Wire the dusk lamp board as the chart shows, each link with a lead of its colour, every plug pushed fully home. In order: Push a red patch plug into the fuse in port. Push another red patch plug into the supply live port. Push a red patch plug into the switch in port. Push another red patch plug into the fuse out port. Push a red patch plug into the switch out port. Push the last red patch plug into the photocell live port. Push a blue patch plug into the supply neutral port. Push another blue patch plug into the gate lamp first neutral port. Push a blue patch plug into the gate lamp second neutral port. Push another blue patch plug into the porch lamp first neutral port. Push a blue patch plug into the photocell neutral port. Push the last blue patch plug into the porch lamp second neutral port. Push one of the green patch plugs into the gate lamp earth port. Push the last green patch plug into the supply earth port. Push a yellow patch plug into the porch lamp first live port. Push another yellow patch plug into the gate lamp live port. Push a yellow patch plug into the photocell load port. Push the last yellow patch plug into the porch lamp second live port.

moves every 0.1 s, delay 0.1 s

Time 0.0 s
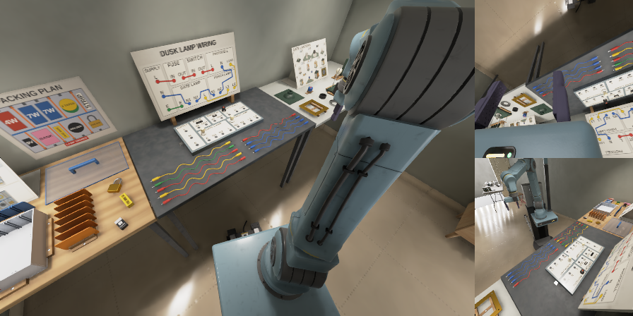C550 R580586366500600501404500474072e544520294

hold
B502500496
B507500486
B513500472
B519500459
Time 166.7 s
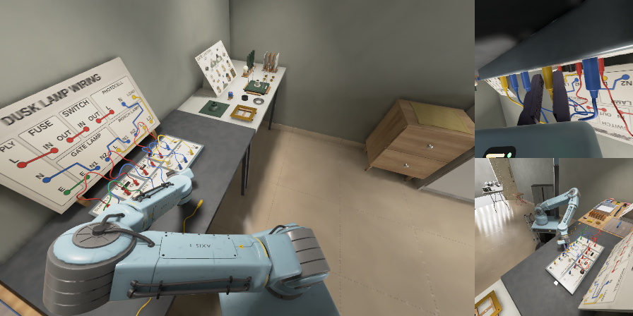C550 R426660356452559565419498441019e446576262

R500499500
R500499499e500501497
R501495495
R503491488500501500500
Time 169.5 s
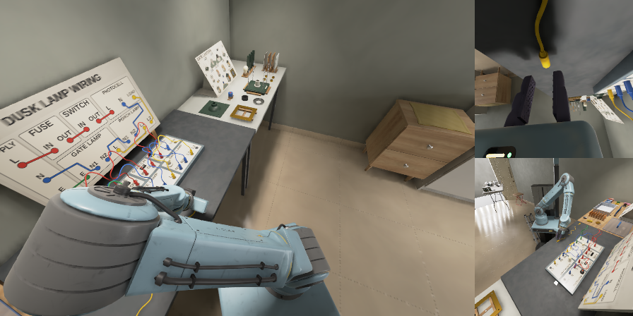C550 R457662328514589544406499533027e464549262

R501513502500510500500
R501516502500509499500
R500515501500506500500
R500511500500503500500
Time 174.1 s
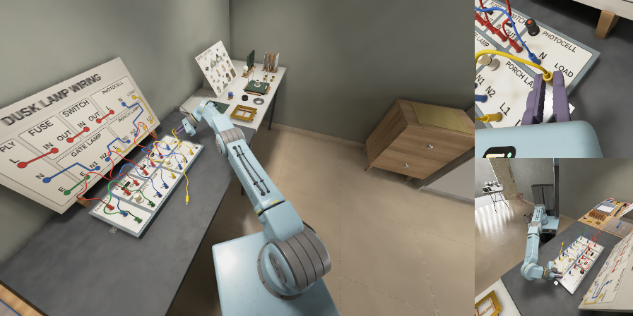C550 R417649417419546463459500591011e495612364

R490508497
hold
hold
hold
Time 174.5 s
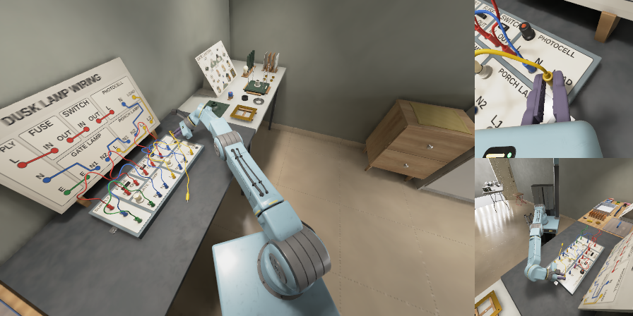C550 R413652416418544464460500592011e493616363

R499503499500500499500
R499506499501500498500
R499507499
R499506500
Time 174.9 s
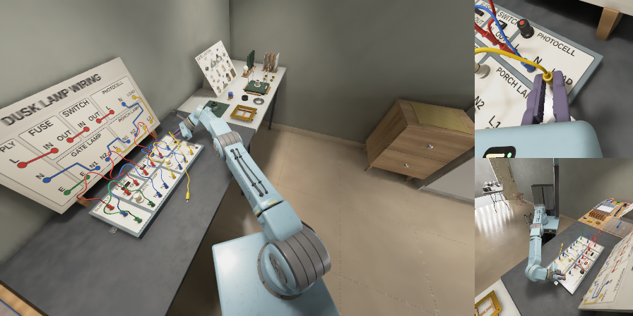C550 R413653416419546465460500592011e492616363

R500507500
R500507500
R500505500
hold
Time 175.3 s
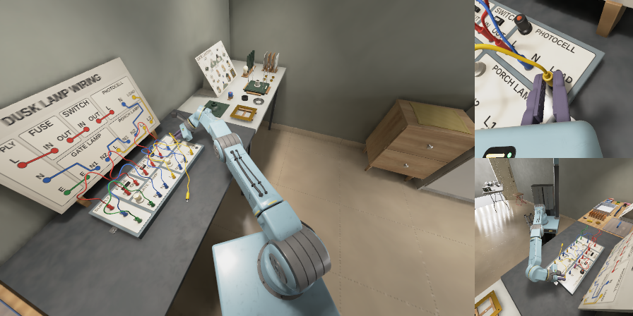C550 R413656416418546465460500592011e492618363

hold
R499507499
R499513499
R499515499
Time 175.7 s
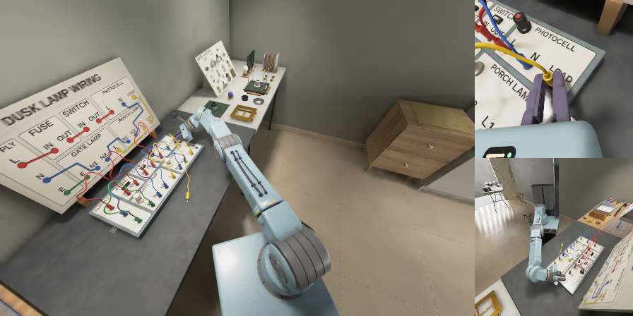C550 R413657416418546465460500592011e492619363

R499515499
R499514499
hold
hold
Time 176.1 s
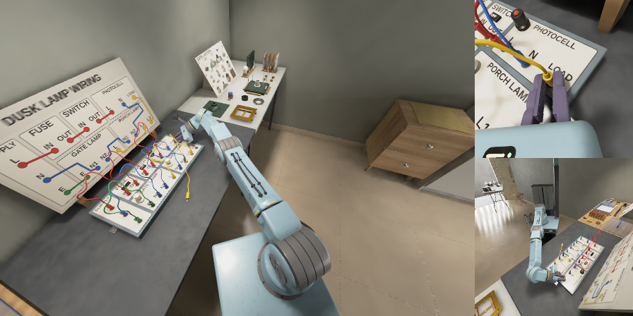C550 R413658417418545465461499592011e492623363

R499506500500500499500
R499502501500500499515
R499501501
hold
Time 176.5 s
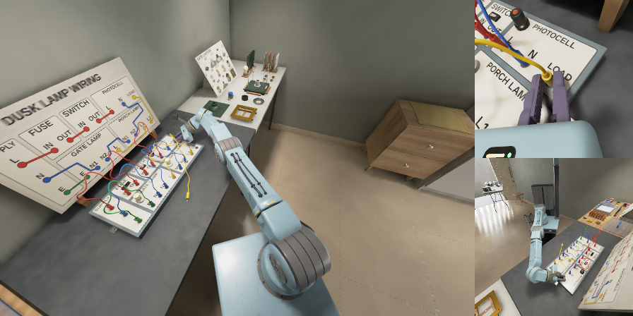C550 R413659416418545465461500592019e492623363

hold
R500499501
R504497504500504501500
R508494506500507501500
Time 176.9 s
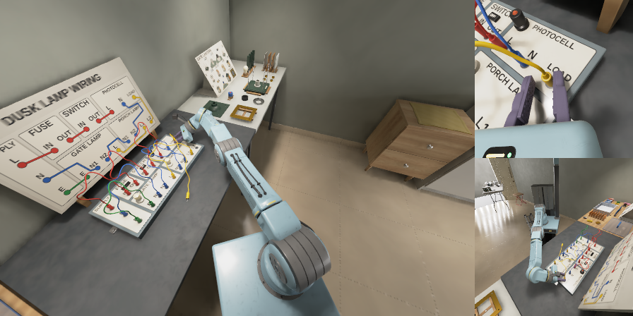C550 R413658417418545465461500592027e492624363

R511491506500508500500
R517490503500503498500
R527485499501496497500
R535483492502490496500
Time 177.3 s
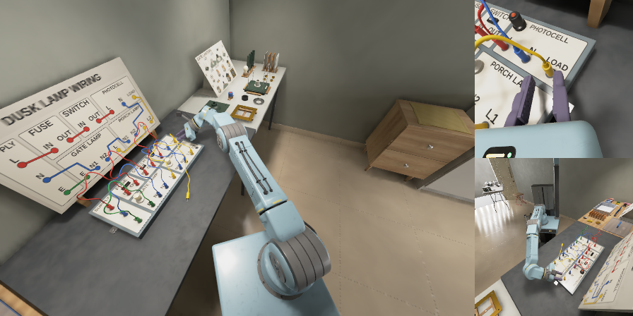C550 R419654419416546471467500595027e496606364

R538486483502485495500
R538489476502483495500
R537492471502483495500
R535495468502483495500
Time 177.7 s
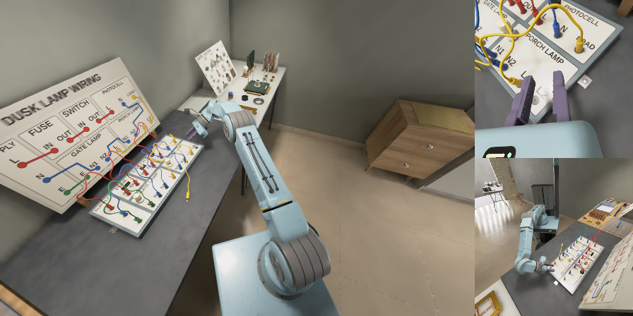C550 R436648411427553457448499586027e502593364

R532496465503482495500
R530497462503482496500
R528498460503482496500
R525501459504483496500
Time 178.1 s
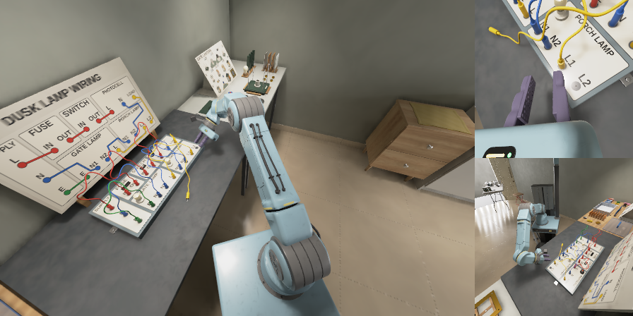C550 R450647395443559443428499570027e507578360

R521502457504483496500
R517502455504482496500
R513504454504482496500
R507506453504482497500
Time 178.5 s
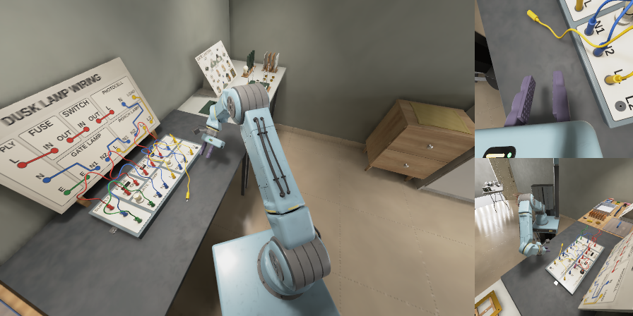C550 R459648376462566435413499549027e508565353

R501507453505482497500
R495508453505482497500
R488509455505483498500
R480511458505483498500
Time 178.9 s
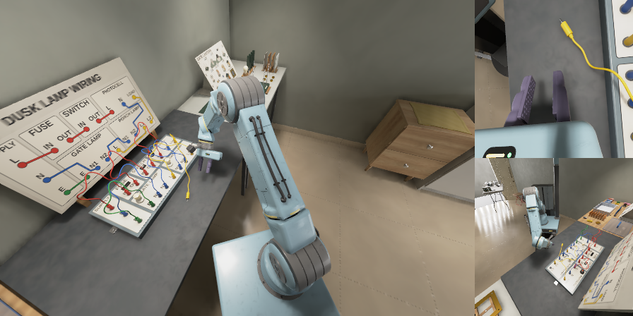C550 R459651356482572433403499525027e502557345

R474512462505483499500
R472513470505485499500
R474513478504487499500e471508486
R478512485503490500500
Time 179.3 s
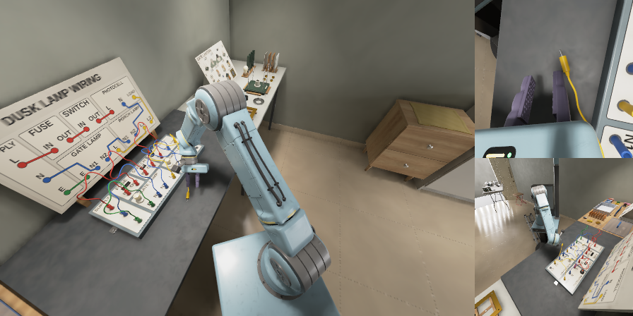C550 R448657340499577436400500501027e491556337

R485512492502493500500
R493509497501496500500
R497504498
hold
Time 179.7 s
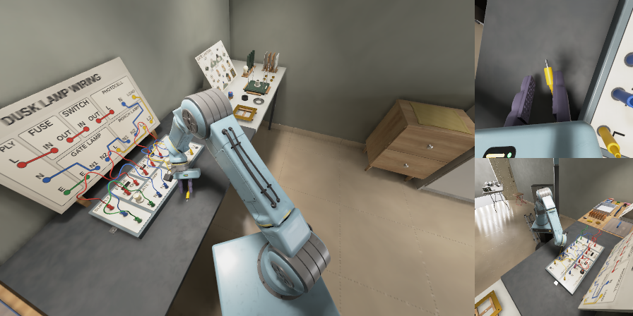C550 R442661337505579439400500491027e483560335

R500500500
hold
R500504501
R501511501501499500500
R502516501501498500500
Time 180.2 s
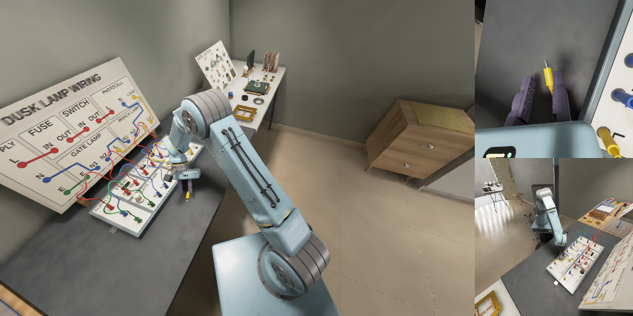C550 R442661337505579438400500492027e483561335

R501516501
R501512501
R500508500
R500504500
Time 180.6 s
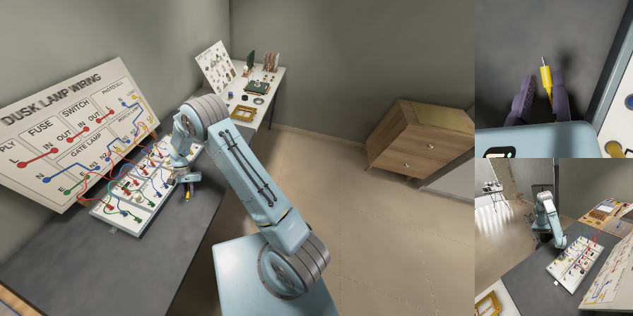C550 R443668337506579439401500490027e481565337

hold
R500501500500500500473
hold
hold
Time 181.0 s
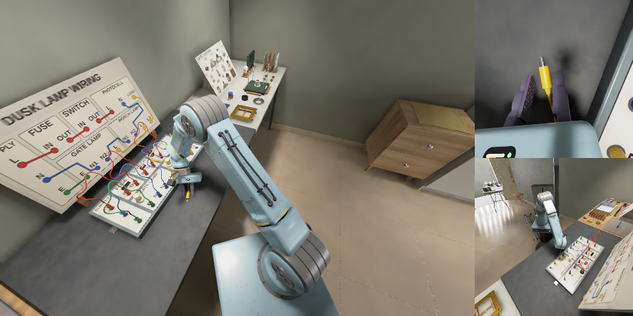C550 R443669337506579439401500490026e480565337

hold
hold
hold
hold
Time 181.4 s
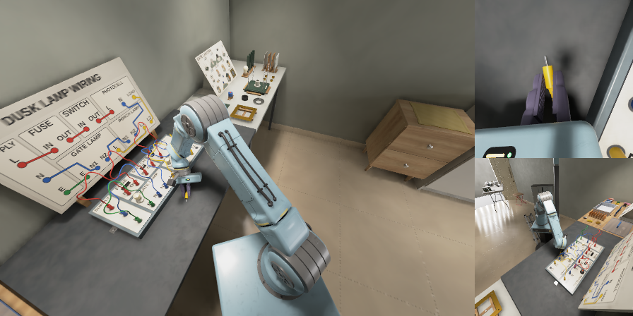C550 R443669337506579439401500490012e481565337

hold
R505489501503500501500
R511475502507499501500
R519464504512499501500
R524459506516498501500
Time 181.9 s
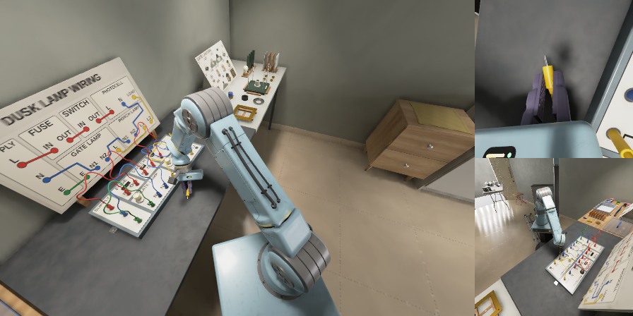C550 R446662338506583445401500489012e483559334

R527457509518497502500
R527459511518496502500
R526460514517495502500
R524461516517493502500
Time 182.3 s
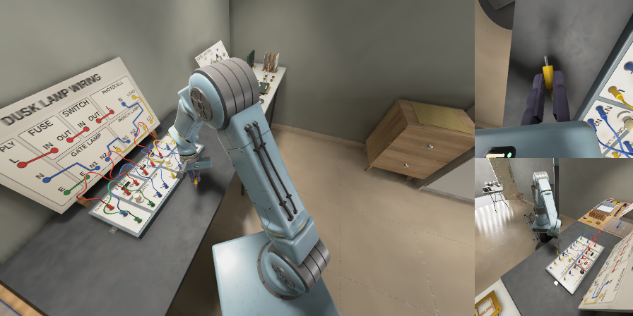C550 R458643342504595470401499485012e495539319

R522463520516493503500
R520465524516492503500
R516468528516491504500
R511472531515491504500
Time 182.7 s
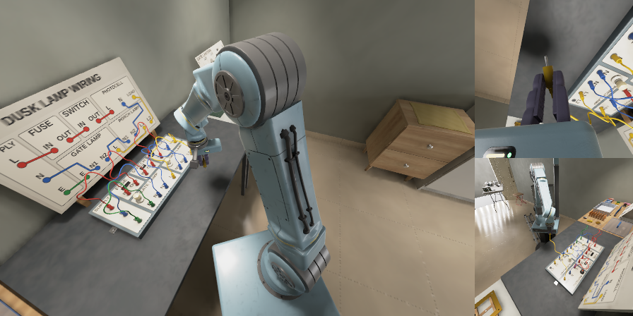C550 R467627352501600495404499473012e507528306

R505478535515491504500
R500484538514490505500
R494491538513489506500
R489497538513488507500
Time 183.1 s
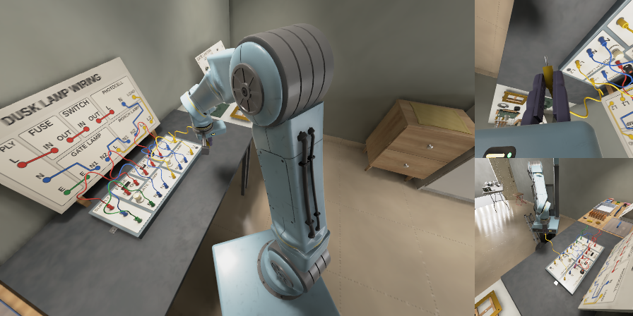C550 R469618368493598516409500459012e513525303

R485503535513488507500
R484508533512488507500
R482513531511488508500
R481516528511488509500
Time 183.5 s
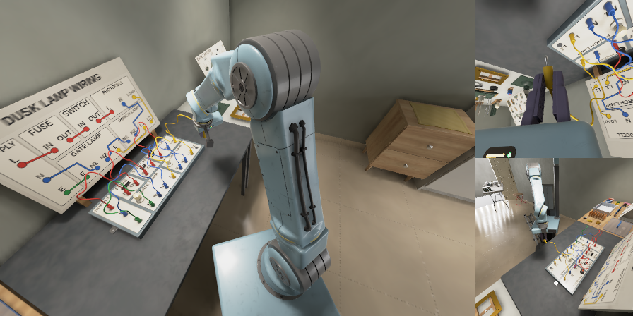C550 R462620383478593531418500442012e513528310

R481518525510487509500
R482520523510486509500
R483522521509486509500
R483524518508486510500
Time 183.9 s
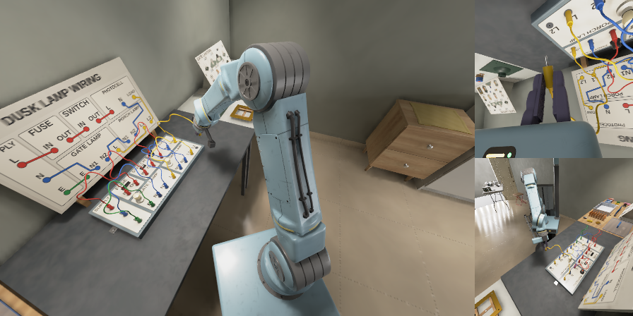C550 R454628394460583538432500427012e515534323

R484526516507486510500
R486526514506486510500
R487527511506485511500
R490527510505485511500
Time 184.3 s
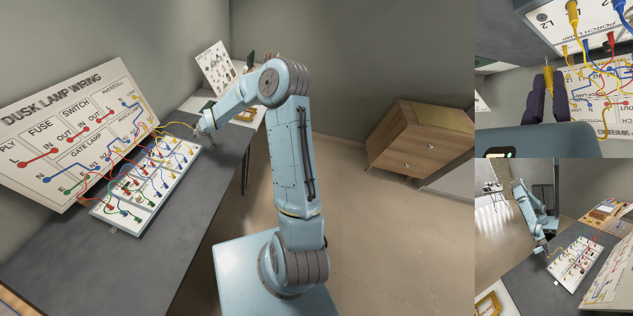C550 R447639401441572536449501414012e526547343

R493525507504487510500
R495522504503490508500
R497519501502493506500
R498516500500496503500
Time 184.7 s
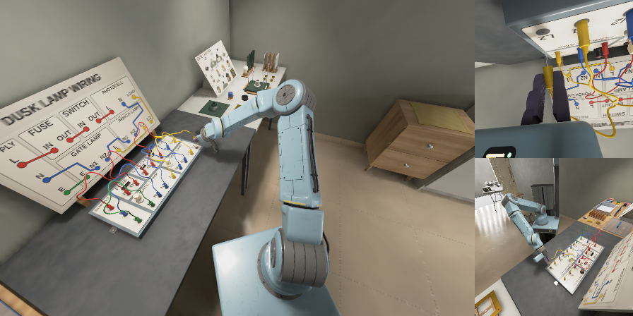C550 R445649404427562528465501406012e541567360

R499509500
hold
hold
hold
R500504500500500501500
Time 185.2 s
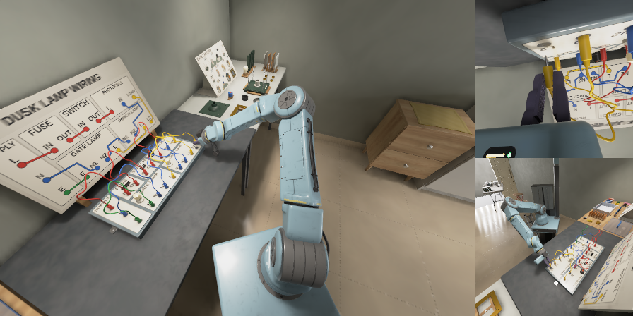C550 R444652404425561526467500406012e544573363

R500507500
R500508500500500501500
R500506500
R500506500
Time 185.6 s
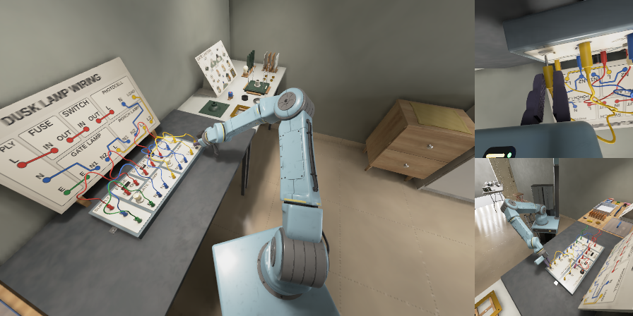C550 R444654404424560526467499406012e544576364

R500507500
R500505500
hold
hold
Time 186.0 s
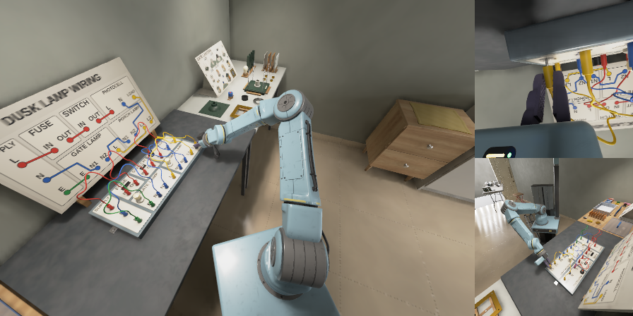C550 R444656404424560526467499406011e544578365

R500508500
R500513500
R500514500
R500516500
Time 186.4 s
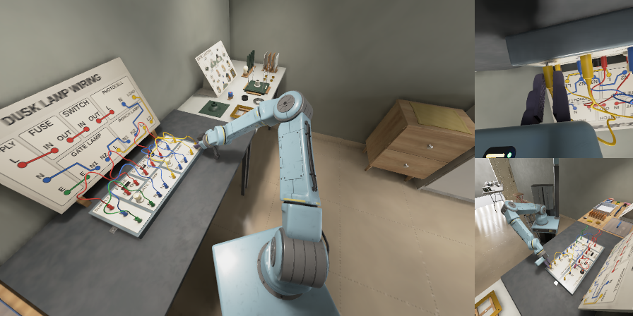C550 R444658404424559527467500406011e544579366

R500512500
hold
hold
R500507499499500499500
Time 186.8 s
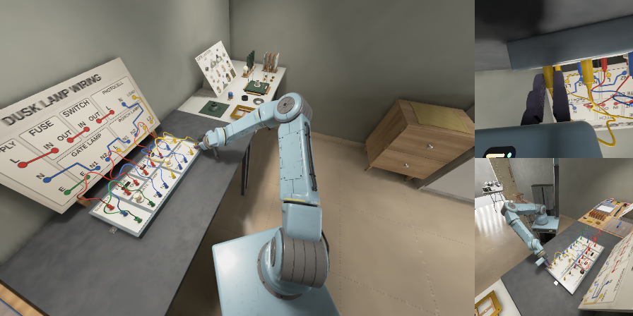C550 R444659404423558527467500406012e545581367

R500503499500500500515
R500502499
hold
R500499500500500500500
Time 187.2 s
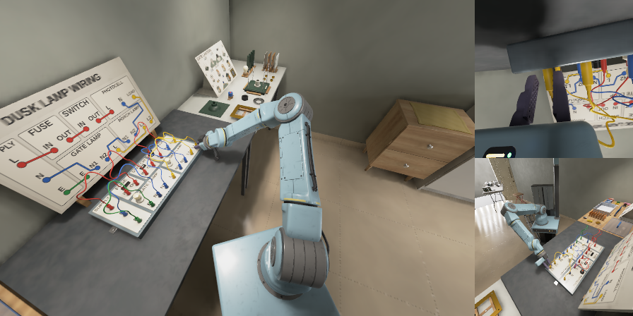C550 R444659403423558527467501406026e545581366

R500499499
R503496495
R508491491
R516484490499500497500
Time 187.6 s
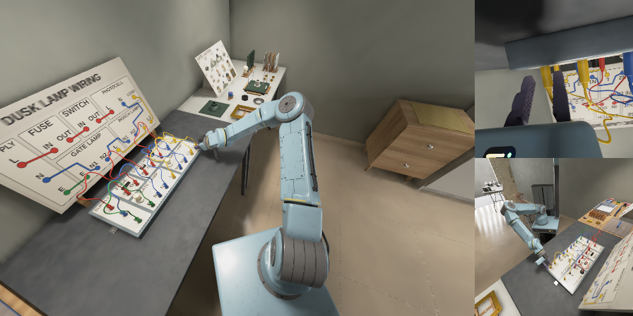C550 R445658402423558527467501406027e546580366

R523478490497500493506
R528474489496500490500
R531473490495500488524
R532472489495499487500
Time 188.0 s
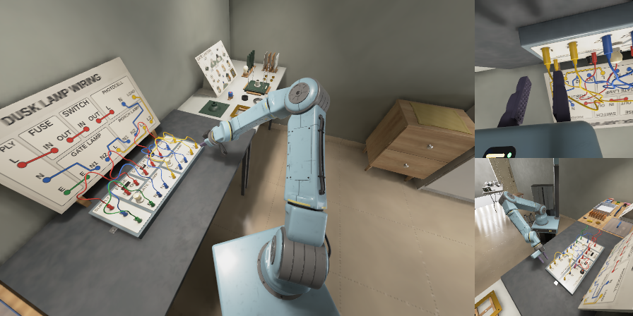C550 R456648397430567525467500406035e549565358

R532472489495499487533
R528475490496500488500
R523479492496500489500
R517484494497499492500
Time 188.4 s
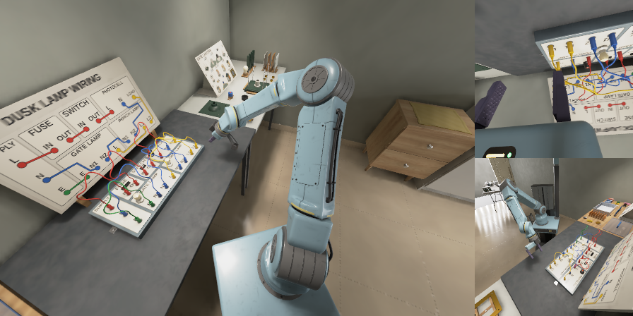C550 R469637393444580520467500406072e550548345

R513489497498499496500
R507494498499500498500
hold
hold
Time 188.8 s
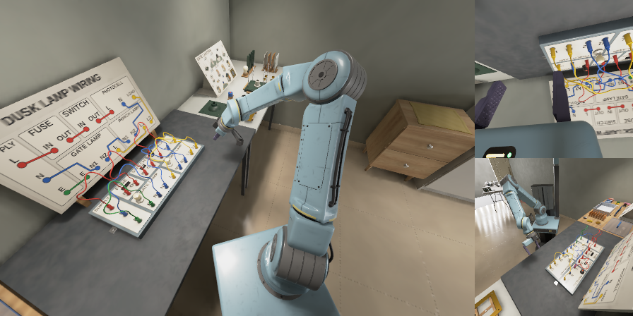C550 R473632391448584518467500405072e551543339

hold
hold
hold
hold
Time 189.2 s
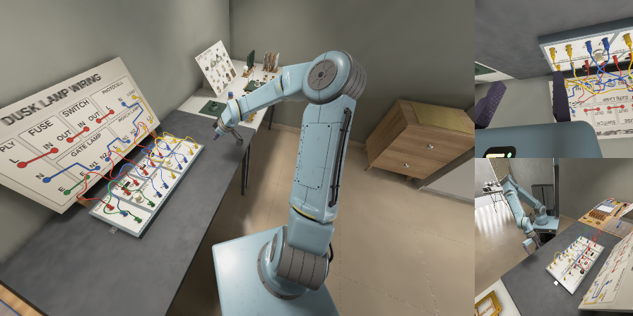C550 R473633391449584518468500405072e551543339

hold
hold
hold
hold
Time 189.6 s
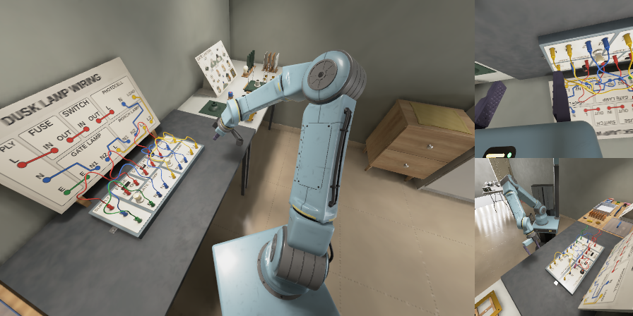C550 R473633391448584518468500405072e551543339

done
